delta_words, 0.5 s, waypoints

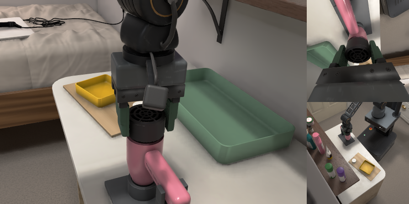R 0 244 378, 0 100 0, -96 0 -27, 58. Camera 403, 2 49 87, 100 -5 0

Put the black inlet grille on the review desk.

R right 1 up 2 away 1 ccw 59 close 10
